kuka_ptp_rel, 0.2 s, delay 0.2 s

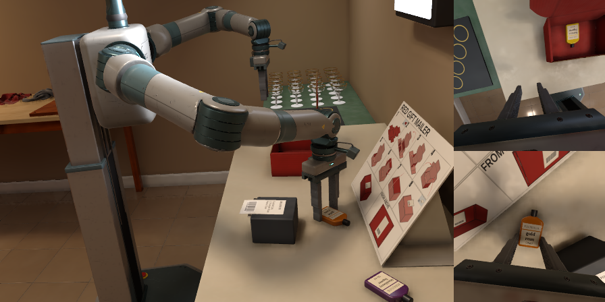R joints 73 55 -91 95 78 -76 97, 596 -385 14, 0 0 -100, -82 -57 0, 55. L joints 102 50 -103 118 94 -83 52, 531 256 202, 0 0 -100, -26 -97 0, 41. Torso joints 731. Base. Camera 320 -1438 632, 2 93 -36, 99 -6 -11

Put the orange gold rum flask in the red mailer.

R: PTP_REL {A1 3.36, A2 1.06, A3 1.58, A4 2.61, A5 2.22, A6 -4.30, A7 0.84}
R: GRIP(47.4)
